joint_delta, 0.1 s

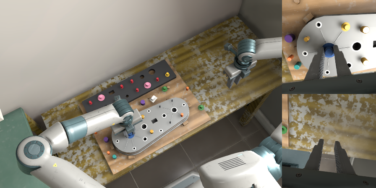R joints -36 116 30 129 101 -70 51, 439 -390 115, 0 0 -100, 0 -100 0, 28. L joints 109 32 -116 124 -85 68 -93, 486 129 67, 0 0 -100, 0 -100 0, 24. Torso joints 521. Base. Camera 52 203 1292, 42 -16 -89, -48 -87 -8

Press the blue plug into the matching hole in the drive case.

R499500500500499501500500 L501500501499504502497510 B500500500
